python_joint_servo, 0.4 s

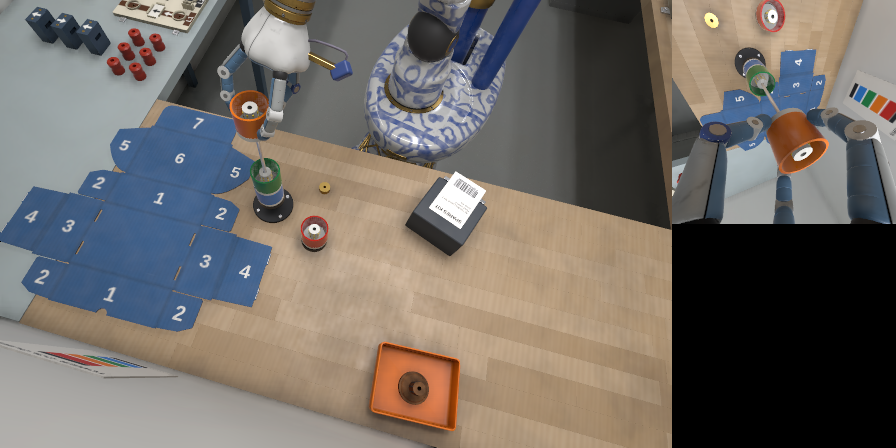R joints 13 1 -4 94 -1 58 1, 520 -142 289, 42 -14 -90, 85 -27 44, 50, tips 0 -25 146, 32 19 146, -32 19 146. Torso joints 415. Base. Camera 797 107 718, -37 -14 -92, -46 88 5
arm.servo_j([0.225, 0.025, -0.070, 1.647, -0.013, 1.009, 0.017])
arm.gripper.move(0.050)
arm.move_thumb(0.000, -0.025, 0.146)
arm.move_index(0.032, 0.019, 0.146)
arm.move_middle(-0.032, 0.019, 0.146)
torso.move(0.415)
base.move(0.000, 0.000, 0.000)

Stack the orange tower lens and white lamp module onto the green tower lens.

arm.servo_j([0.225, 0.025, -0.071, 1.670, -0.013, 0.987, 0.017])
arm.gripper.move(0.035)
arm.move_thumb(0.000, -0.016, 0.143)
arm.move_index(0.018, 0.013, 0.142)
arm.move_middle(-0.017, 0.012, 0.142)
